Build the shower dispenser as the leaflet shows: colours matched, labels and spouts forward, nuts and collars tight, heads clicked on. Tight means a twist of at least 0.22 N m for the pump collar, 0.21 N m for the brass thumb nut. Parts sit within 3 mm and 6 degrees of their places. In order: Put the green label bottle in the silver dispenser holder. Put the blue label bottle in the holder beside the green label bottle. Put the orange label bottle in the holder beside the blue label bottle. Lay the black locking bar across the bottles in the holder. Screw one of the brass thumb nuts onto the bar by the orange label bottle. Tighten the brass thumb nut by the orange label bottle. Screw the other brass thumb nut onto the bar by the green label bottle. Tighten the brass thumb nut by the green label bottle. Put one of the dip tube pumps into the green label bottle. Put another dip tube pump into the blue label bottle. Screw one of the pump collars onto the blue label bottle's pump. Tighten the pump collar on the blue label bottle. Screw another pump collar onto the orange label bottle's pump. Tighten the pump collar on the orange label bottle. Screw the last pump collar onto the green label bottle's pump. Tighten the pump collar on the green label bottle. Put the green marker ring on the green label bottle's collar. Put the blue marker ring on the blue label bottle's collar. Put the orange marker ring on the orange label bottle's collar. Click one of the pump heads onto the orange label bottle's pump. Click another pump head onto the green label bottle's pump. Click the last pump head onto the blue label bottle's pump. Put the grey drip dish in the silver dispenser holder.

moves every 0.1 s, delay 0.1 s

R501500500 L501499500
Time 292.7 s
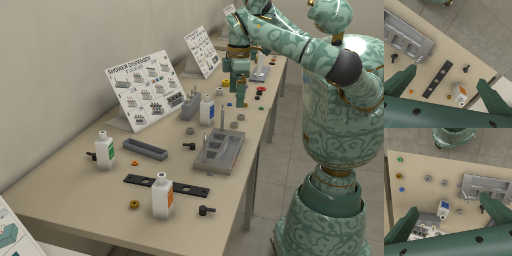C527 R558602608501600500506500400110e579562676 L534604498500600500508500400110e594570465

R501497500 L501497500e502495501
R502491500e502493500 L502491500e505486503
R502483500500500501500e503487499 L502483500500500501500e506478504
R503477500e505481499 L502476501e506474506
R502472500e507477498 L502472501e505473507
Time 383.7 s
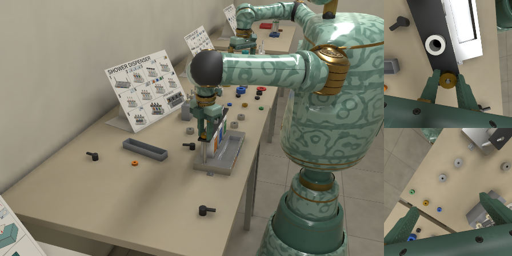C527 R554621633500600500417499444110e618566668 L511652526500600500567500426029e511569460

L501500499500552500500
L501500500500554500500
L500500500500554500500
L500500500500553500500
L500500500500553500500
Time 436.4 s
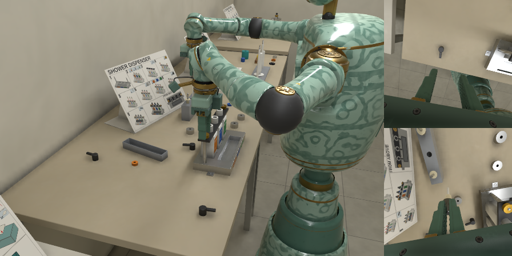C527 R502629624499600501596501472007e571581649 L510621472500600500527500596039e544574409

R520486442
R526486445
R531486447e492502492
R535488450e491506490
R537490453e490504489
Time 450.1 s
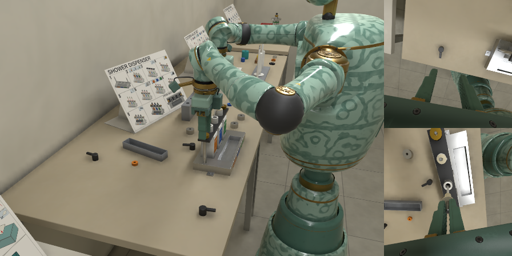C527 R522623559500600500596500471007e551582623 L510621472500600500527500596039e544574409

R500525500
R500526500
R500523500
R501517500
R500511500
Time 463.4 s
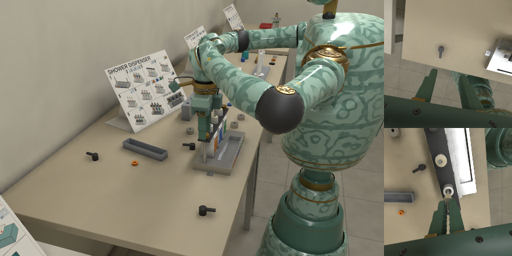C527 R516633542500600500595500470007e547586607 L510621472500600500527500596039e544574409

R500511500
R501506500
hold
hold
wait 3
R501501500
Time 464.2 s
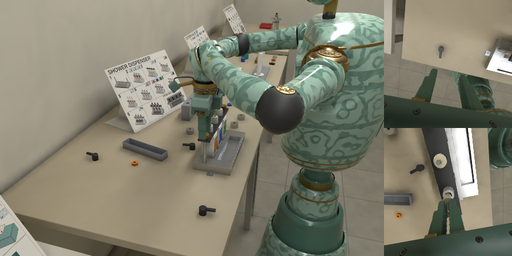C527 R516638542500600500595500470007e547589607 L510621472500600500527500596039e544574409

R501503500
R501504500
R500504500
R500505500
R501505500
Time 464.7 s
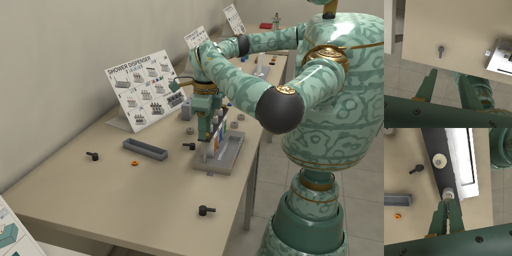C527 R516640542500600500595500470007e547590607 L510621472500600500527500596039e544574409

R501505500
R501505500
R500505500
R500505500
R500505500
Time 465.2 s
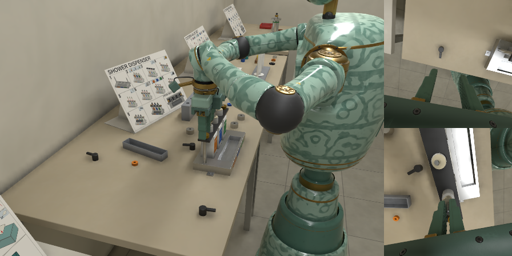C527 R516643542500600500595500470007e548592607 L510621472500600500527500596039e544574409

R500504500
R501504500
R501505500
R500505500
R500504500
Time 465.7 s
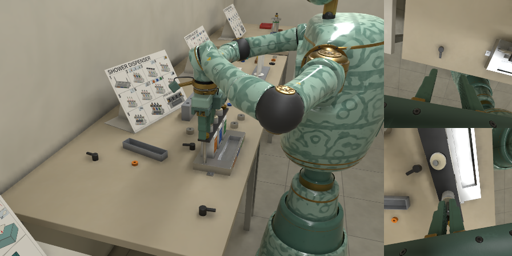C527 R516646542500600500595500470007e548594607 L510621472500600500527500596039e544574409

R501502500
hold
hold
R500501500500500500518
hold
hold
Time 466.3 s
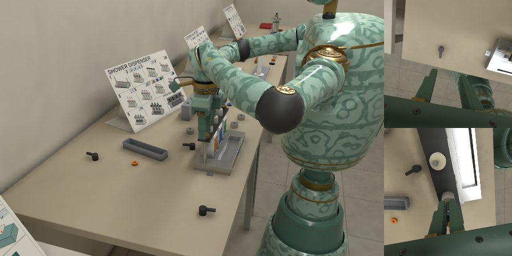C527 R516646542500600500595500470014e548595607 L510621472500600500527500596039e544574409

hold
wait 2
R501489500
R501479501
R501470502
R501467502
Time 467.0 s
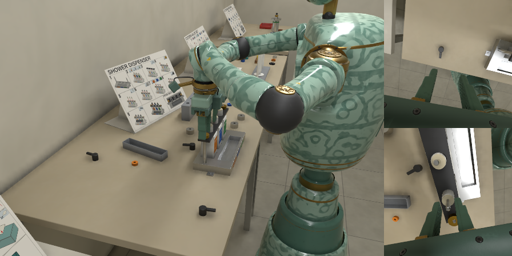C527 R516642542500600500595500470025e548592607 L510621472500600500527500596039e544574409

R501470502
R500477502e498489500
R500487501
hold
hold
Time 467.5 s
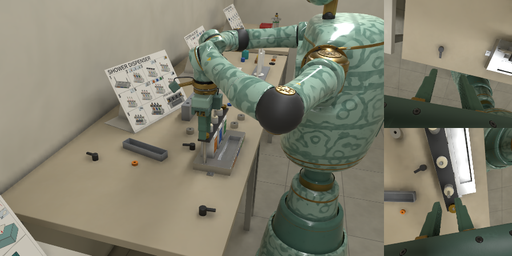C527 R516629543500600500595500470025e546585608 L510621472500600500527500596039e544574409

hold
hold
B500501499
B503508490
B509522474
B515536457
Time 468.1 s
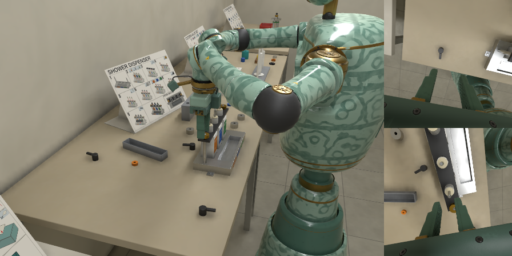C527 R516629544499600500595500468025e547584608 L507620473500600500529500596039e542574409

B519544446
B521548441
B520546444
B516538453
B511526468
